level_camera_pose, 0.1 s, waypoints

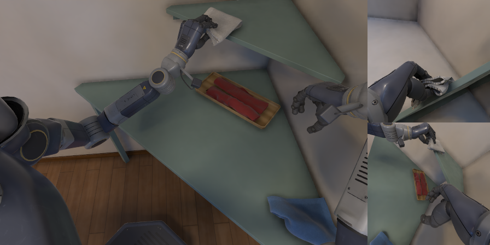R 276 453 332, -1 100 5, -23 -5 97, 42, tips 15 18 124, 24 75 126, 7 76 125, -10 40 66, -22 39 59. L 71 404 668, 65 16 74, -10 99 -12, 6, tips 12 -30 125, 23 -52 126, 3 -51 126, -10 -43 56, -22 -41 51. Base. Camera 776, -4 81 59, 100 5 0
R569613333499600505477495597042t500500500i500500500m500500500r500500500l500500500 L518601417565516574490599488006t500500500i500500500m500500500r500500500l500500500 B500500500

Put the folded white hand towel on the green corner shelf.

R569613333499600505477495597043t500499500i500501500 L518601417565518574488598486000t505473491i497511495m502513493l501501501
